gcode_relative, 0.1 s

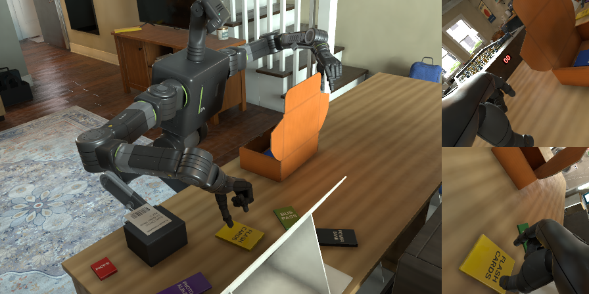R 462 -452 70, 26 -3 -97, 12 99 0, 37, tips 15 12 126, 15 85 128, 6 43 69, -10 40 61, -21 39 55. L 488 262 172, 21 -26 -94, -59 74 -34, 49, tips 15 -3 125, 15 -90 125, 6 -44 74, -10 -40 66, -22 -39 59. Base. Camera 860 -1185 728, -45 76 -48, 88 48 -6

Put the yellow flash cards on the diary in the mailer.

T1 G91 G1 X0.6 Y-1.3 Z-10.5 A0.0 B0.0 C0.0 S56.9
T1 M100 (thumb) 0.0 -4.8 -1.0
T1 M100 (index) 0.0 3.5 -1.1
T1 M100 (middle) 0.0 0.0 1.7
T1 M100 (ring) 0.0 0.4 1.3
T1 M100 (little) 0.3 -0.5 1.0
T2 G91 G1 X0.0 Y0.0 Z0.0 A0.0 B0.0 C0.0 S48.7
